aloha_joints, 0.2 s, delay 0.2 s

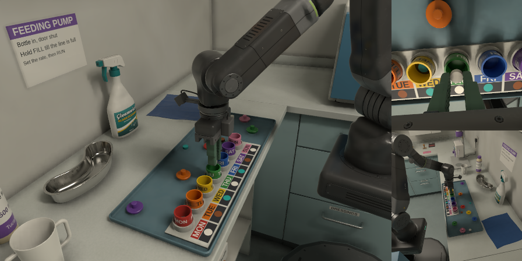R joints -52 34 94 0 53 44, 388 321 955, 0 0 -100, 15 -99 0, 16. Torso joints 471. Camera 72 831 1371, 51 -71 -49, -83 -56 -5
[-0.915, 0.586, 1.634, 0.002, 0.921, 0.764, 0.15, 0.471]

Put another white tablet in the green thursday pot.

[-0.914, 0.605, 1.644, 0.002, 0.892, 0.763, 0.13, 0.471]
